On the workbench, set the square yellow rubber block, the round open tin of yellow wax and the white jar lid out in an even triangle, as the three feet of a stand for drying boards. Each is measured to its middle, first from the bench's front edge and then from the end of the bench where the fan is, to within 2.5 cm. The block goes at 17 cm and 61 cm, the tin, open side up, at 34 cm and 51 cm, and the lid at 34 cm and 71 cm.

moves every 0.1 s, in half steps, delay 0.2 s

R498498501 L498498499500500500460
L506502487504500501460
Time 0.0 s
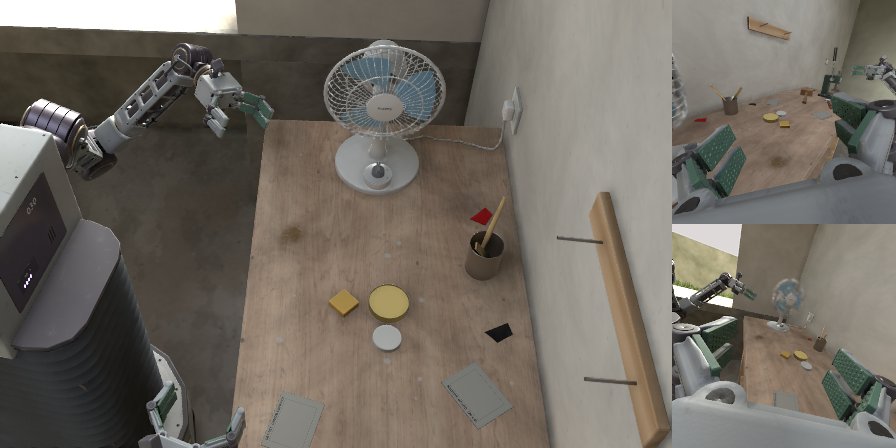C551 R451789388536507593593498464112e349842348 L455799556560510420428464441112e348862591

L520508468507502504460
R498496499 L534514447515502506460
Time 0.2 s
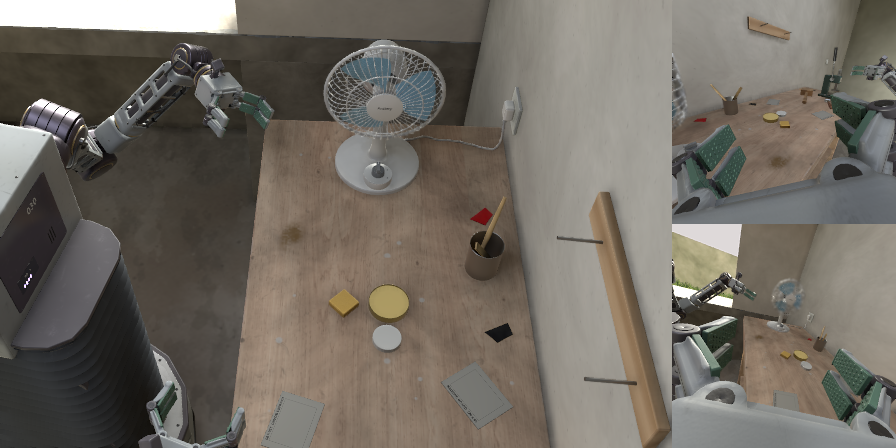C551 R451789388536507593593498464112e349843348 L456800555560512421428464441104e349862592

L545520430522502510500
L549522425526502512500e567456548
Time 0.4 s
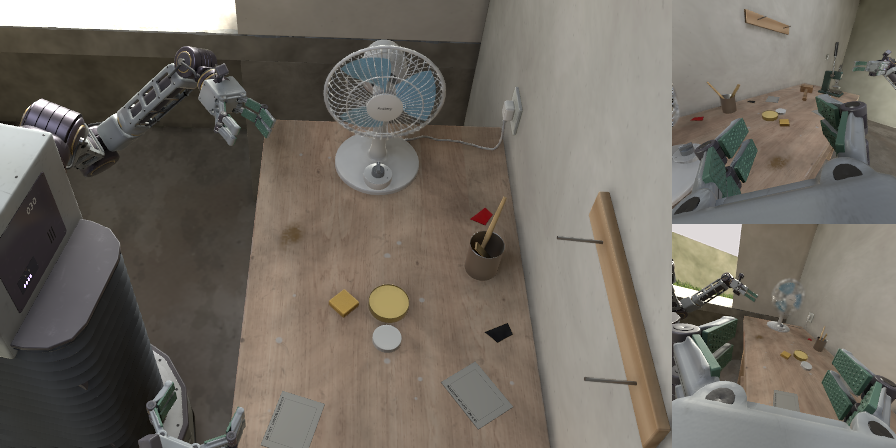C551 R451789388536507593593498464112e349842348 L460802549558517421428465440065e352859596

L546522426528502512500e583458536
L543520429528504512500e585442543
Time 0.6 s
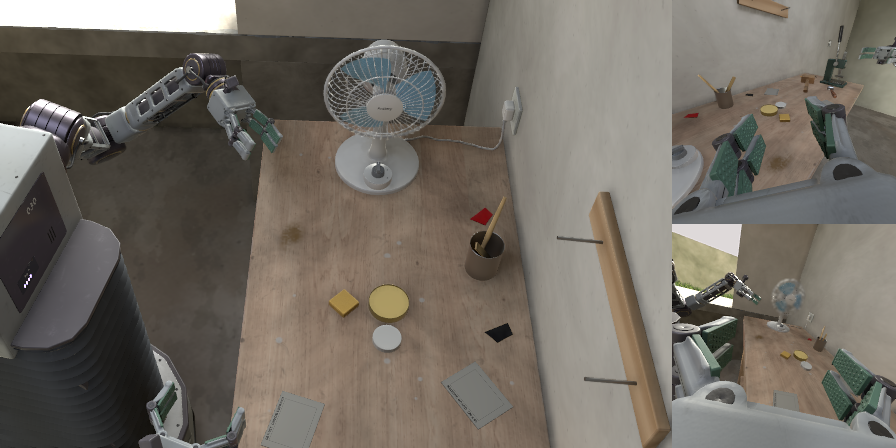C551 R451789388536507593593498464112e349842348 L467805539556530423429469437064e358854601

L542520435528504512500e581422552
L538520440528502512500e578410547
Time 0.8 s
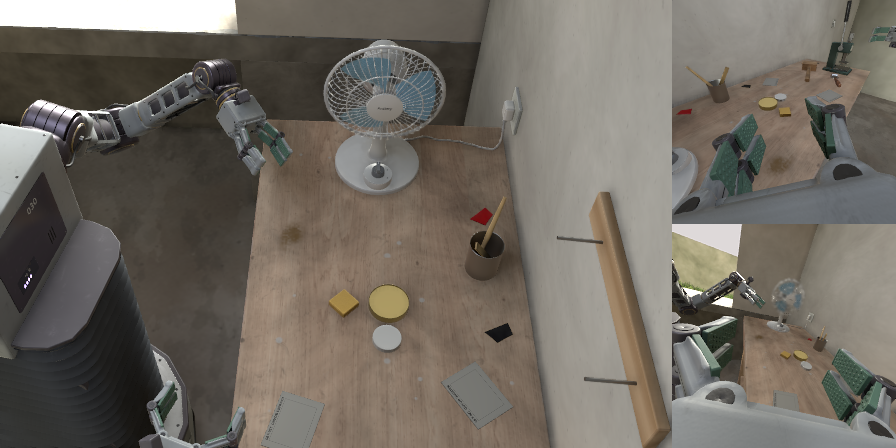C551 R451789388536507593593498464112e349842348 L471807532553538425429472435064e368848606

L530516453522500510500e567418536
L521510464517500507500e552434523
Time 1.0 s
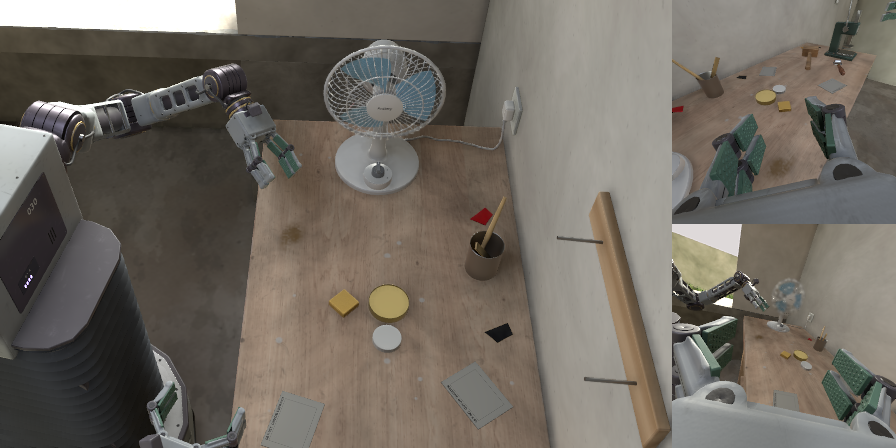C551 R451788388536507593593498464112e349842348 L475810526550548428430475434064e376839611

L516510473513502506500
L516506473513502506500
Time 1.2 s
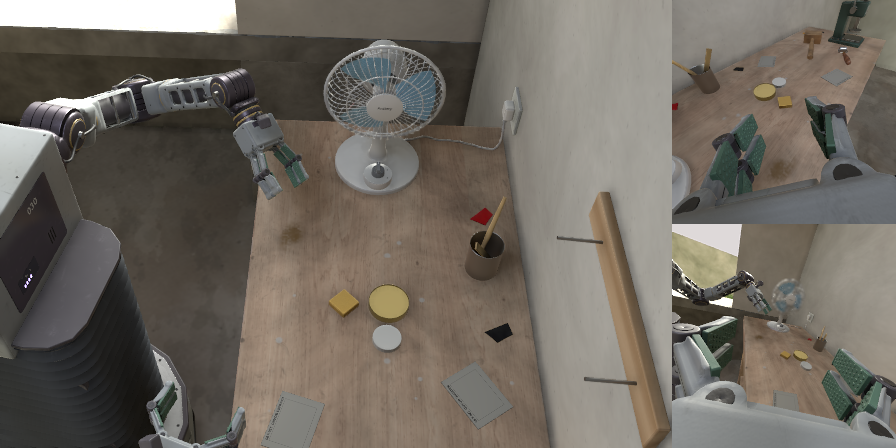C551 R451789388536507593593498464112e349843348 L478812522549555432430477432064e381832614

L516508473513500506500
L517508476513500506500e549478487
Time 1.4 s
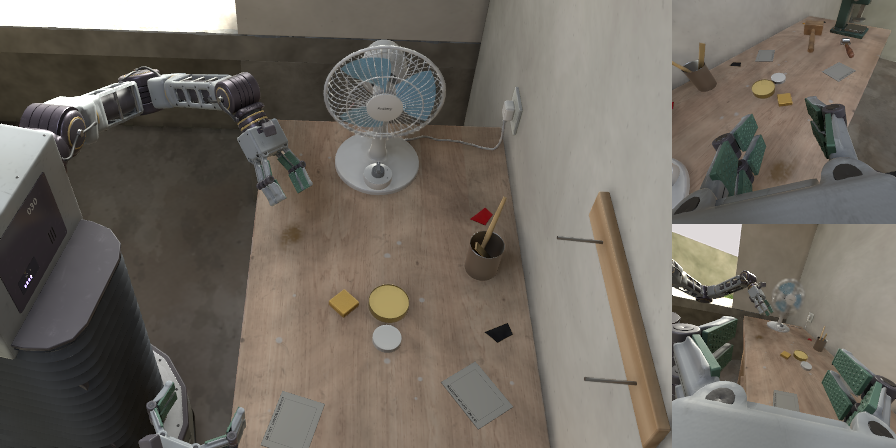C551 R451788388536507593593498464112e349842348 L480813519547559434430479432064e386826615

L516508473513502506500e554500472
L517508471513502506500
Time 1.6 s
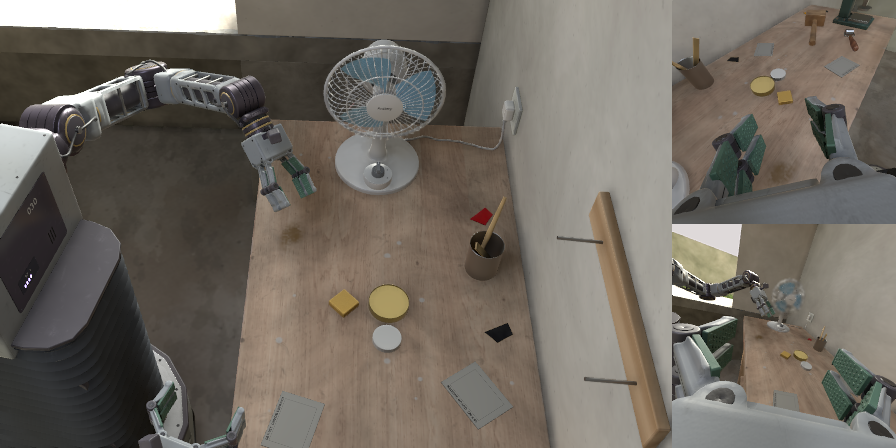C551 R451788388536507593593498464112e349842348 L482814516545564437431481430064e391823614

L517510471513502506500
L517510471513502506500
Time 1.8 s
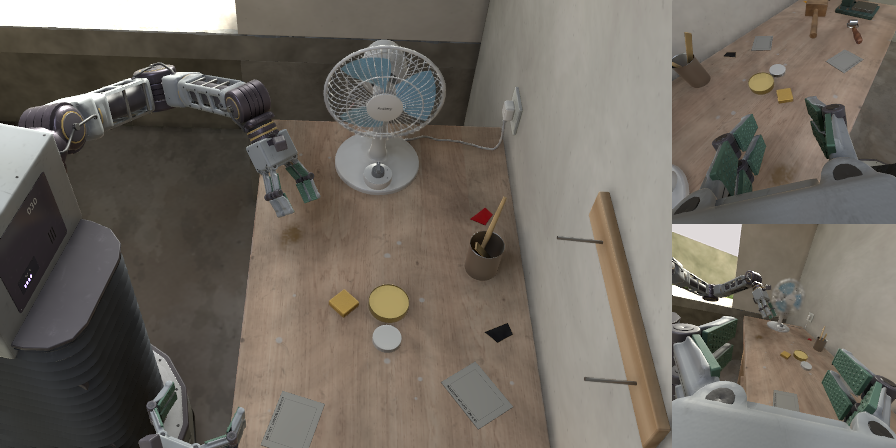C551 R451788388536507593593498464112e349842348 L484815513543568440430483430064e397823610

L522512467517502507500
L527518458520502510500
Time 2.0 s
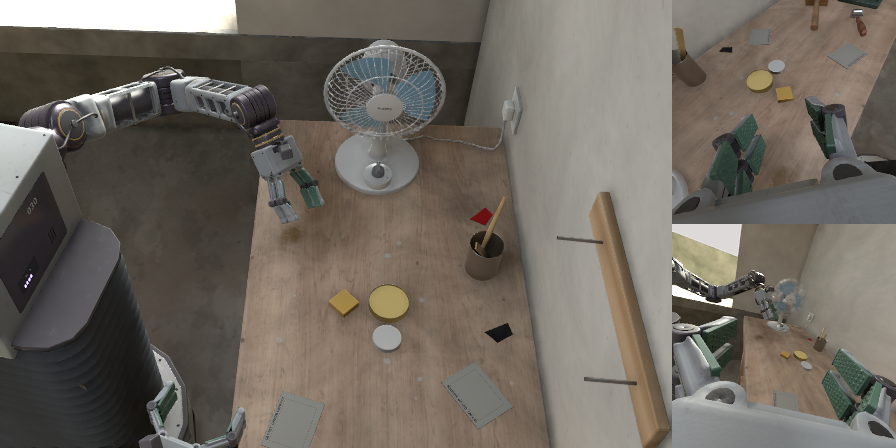C551 R451789388536507593593498464112e349842348 L486817509541572443430485430064e402824607

L531520451520502510500
L537528442524502511500
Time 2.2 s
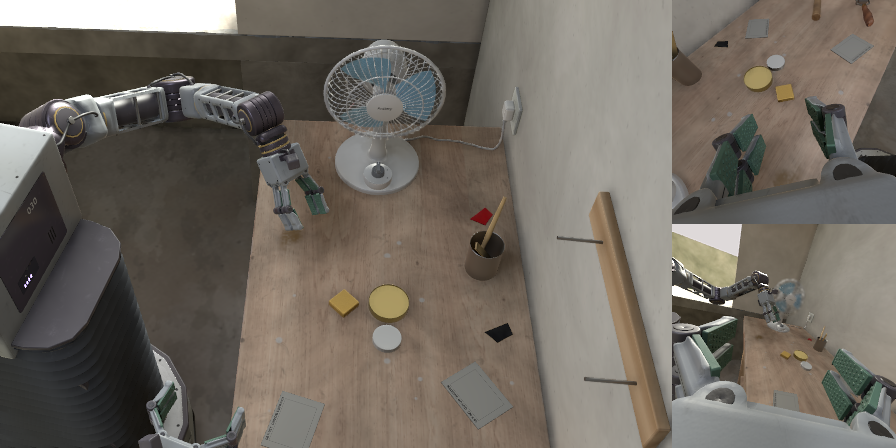C551 R451788388536507593593498464112e349842348 L490820503536579450430488430064e410824600

L545536432530502513500
L546544428532504513500
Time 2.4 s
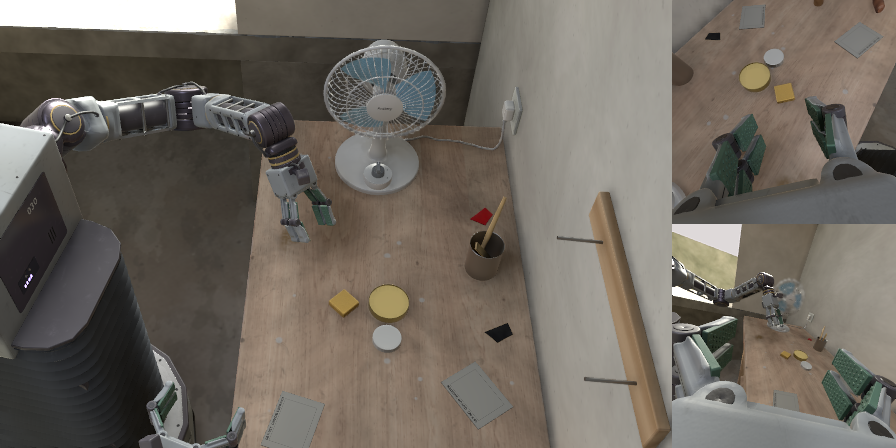C551 R451789388536507593593498464112e349842348 L494822499533583455430490429064e418824591

L545550430528504512500
L536548446521502508500
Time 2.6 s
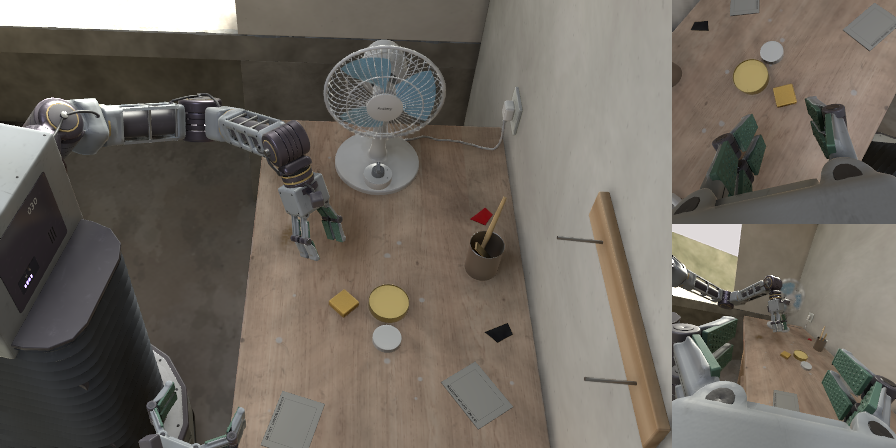C551 R451789388536507593593498464112e349842348 L499827491528590466429495430064e427822580

L527542464515500506500
L516532480508500502500
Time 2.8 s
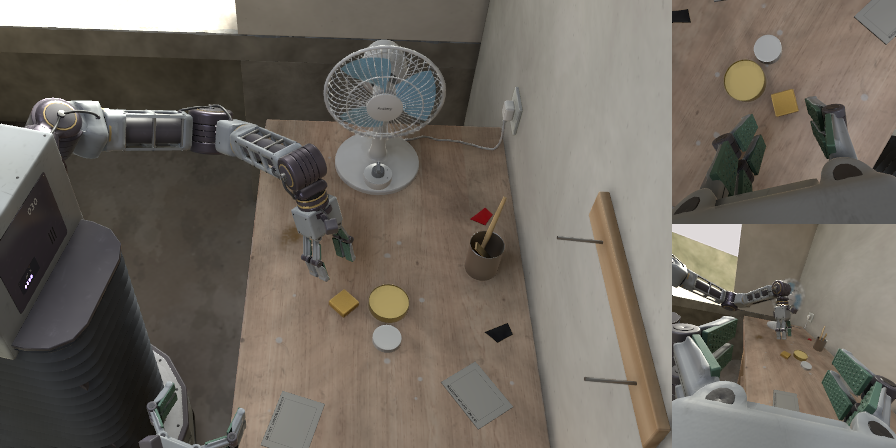C551 R451789387536507593593498464112e349842348 L503833484524593473428498430064e431821571

L507524490
L503512497
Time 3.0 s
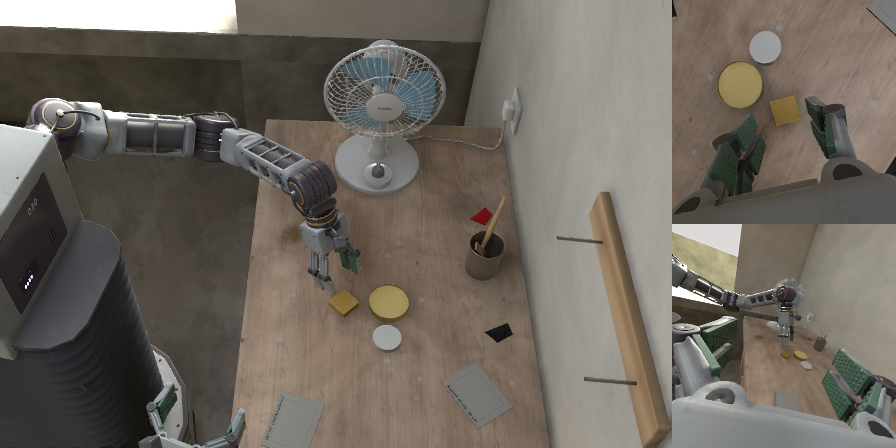C551 R451789387536507593593498464112e349842348 L506837481522595477428500430064e433820567

L500506500
hold
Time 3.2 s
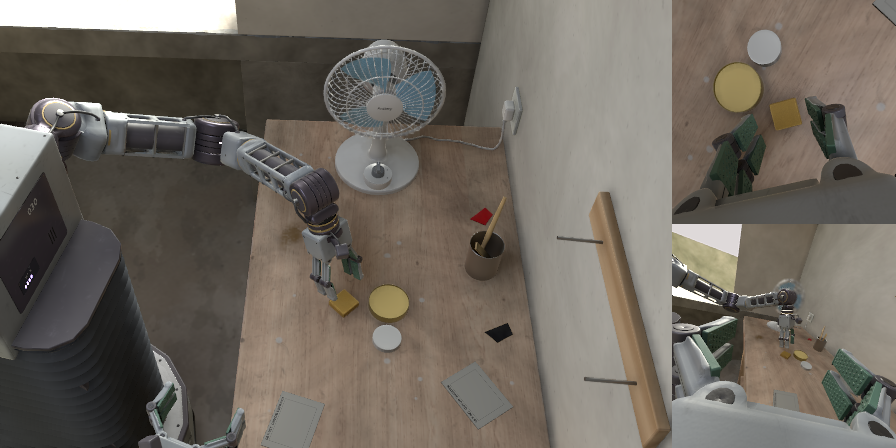C551 R451789387536507593593498464112e349842348 L506839480523595477428500430064e433821566

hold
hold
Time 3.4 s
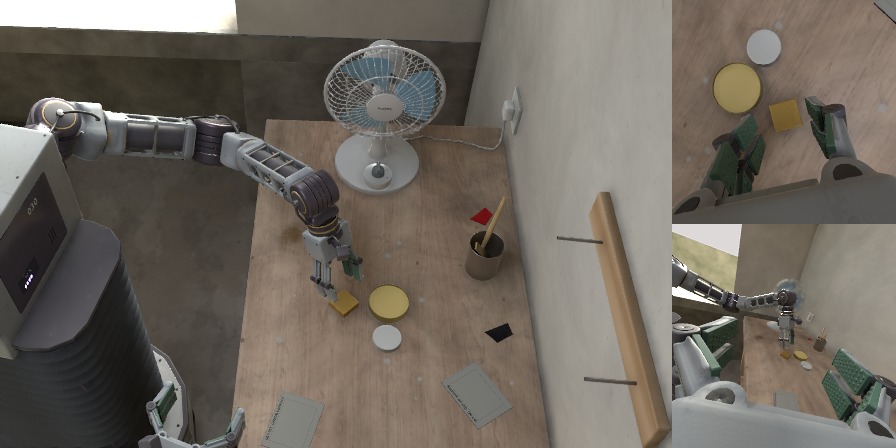C551 R451789387536507593593498464112e349842348 L506839480523594477428500430064e433821566

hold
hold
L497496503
